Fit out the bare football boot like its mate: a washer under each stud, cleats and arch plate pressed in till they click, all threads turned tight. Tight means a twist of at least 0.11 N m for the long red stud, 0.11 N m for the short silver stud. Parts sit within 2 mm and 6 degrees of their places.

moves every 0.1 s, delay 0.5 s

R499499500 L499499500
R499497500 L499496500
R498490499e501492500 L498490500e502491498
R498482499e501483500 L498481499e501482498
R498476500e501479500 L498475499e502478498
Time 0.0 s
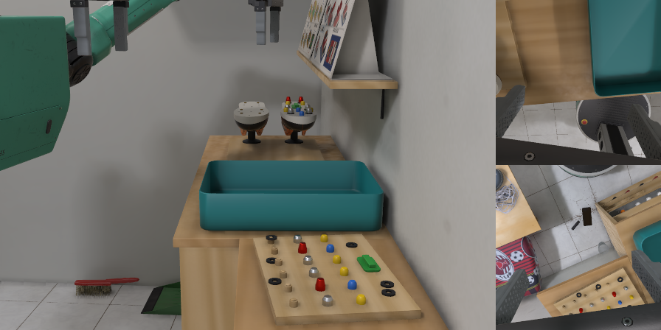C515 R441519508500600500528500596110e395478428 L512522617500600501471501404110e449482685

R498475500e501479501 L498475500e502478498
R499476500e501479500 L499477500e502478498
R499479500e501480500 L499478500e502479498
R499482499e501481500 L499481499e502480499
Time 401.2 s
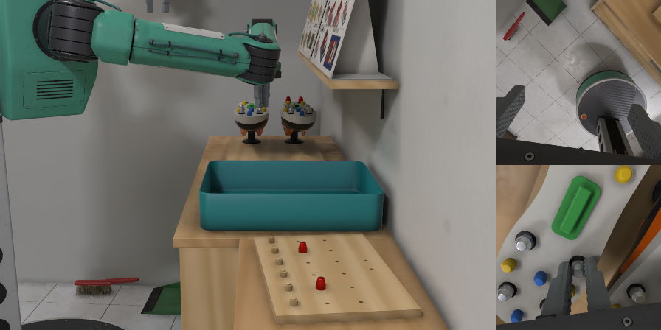C515 R510571699499600500590501544015e505531607 L426504773499600500555501416110e333464768

R499501499501551500500
R499501499500547500500e500498501
R499501499500529500500
R499501499500510500500
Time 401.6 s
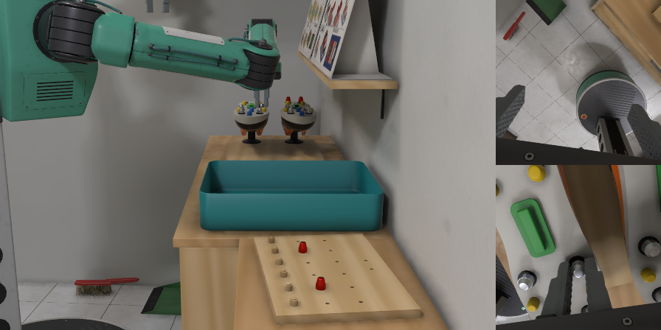C515 R510571699499600500595501469015e504534607 L426504773499600500555501416110e333465768

hold
hold
R500499499
hold
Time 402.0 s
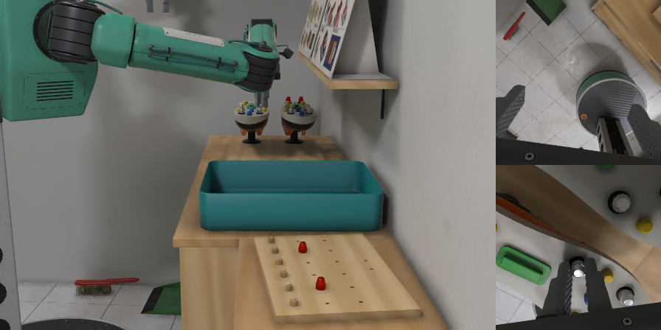C515 R510571699500600501559501419015e504534607 L426504772499600500555501416110e333465768

hold
hold
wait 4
R500499499500500500510
R500499499500500500508
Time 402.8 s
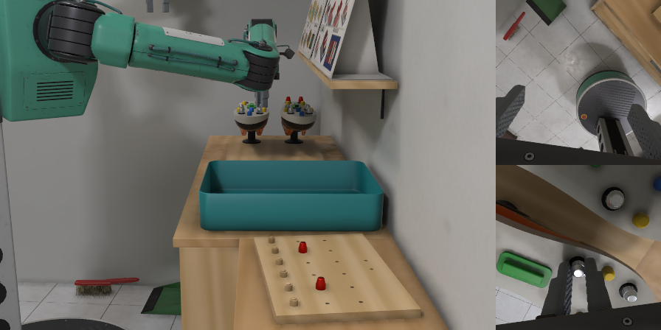C515 R510571699500600500557500418015e504534607 L426504773499600500555501416110e333465768

hold
R499500498501486500500
R499500498501464500500
R499500498500450500500
R499499499500447500500
R499499499500447500500
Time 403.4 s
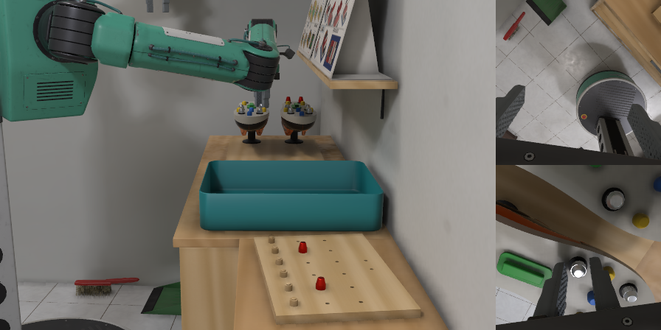C515 R510571700499600500557500418023e504534608 L426504773499600500555501416110e333465768

R500499498500447500500
R500499498500446500500
R500499498500446500500
R500499499500447500500
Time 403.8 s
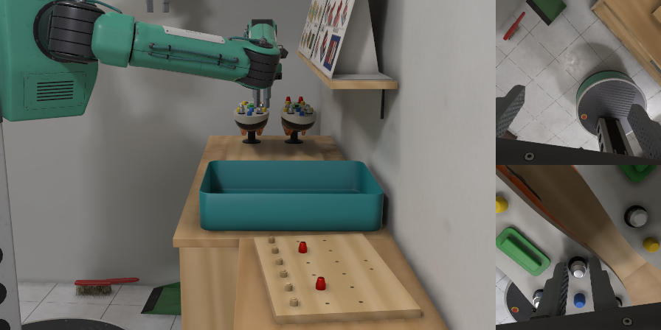C515 R510572699499600500588501453023e504532607 L426504772499600500555501416110e333465768

R500498499500447500500e499500502
R499499498500446500500
R499500498500446500500
R500499499500447500500
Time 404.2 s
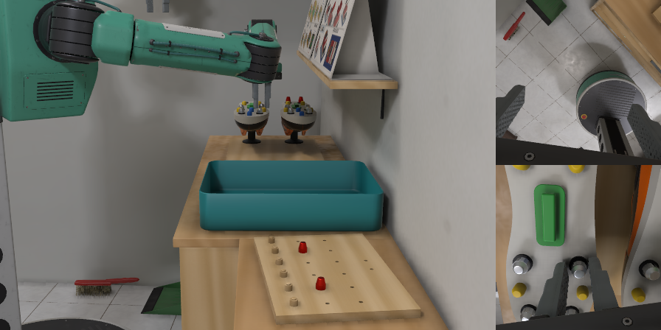C515 R510572699500600500591500542023e505528606 L426504773499600500555501416110e333465768

R500499499500447500500
R500498499500446500500
R500498498500446500500
R500499498500446500500
